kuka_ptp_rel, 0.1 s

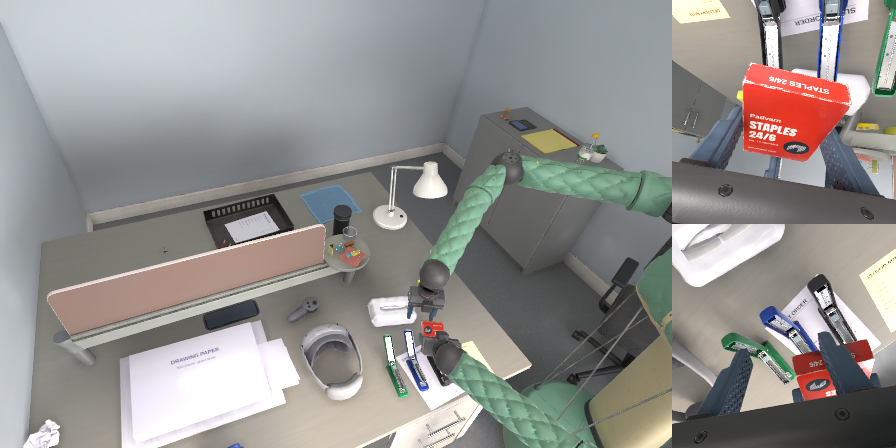R joints 86 23 -104 82 88 -73 -29, 865 -25 201, -1 1 -100, -100 3 1, 63. L joints 71 39 -91 89 117 -44 -62, 825 45 183, -1 -75 -67, 100 -1 0, 70. Torso joints 793. Base. Camera 1188 807 1345, -1 -74 -68, -100 -5 7

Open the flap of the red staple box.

R: PTP_REL {A1 0.33, A2 -0.50, A3 -0.52, A4 -0.20, A5 -0.55, A6 -0.85, A7 0.72}
R: GRIP(61.8)
L: GRIP(64.7)
